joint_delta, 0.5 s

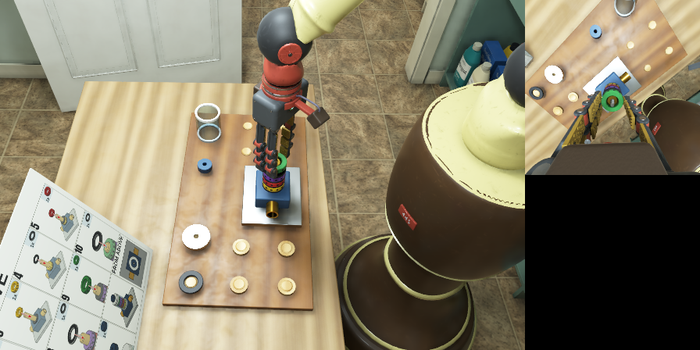R joints 16 2 29 105 0 43 48, 488 -129 152, -1 1 -100, -90 -43 0, 43. Torso joints 263. Camera 777 374 864, -28 -53 -80, -91 42 4

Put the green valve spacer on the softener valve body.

R499506506500500488501518
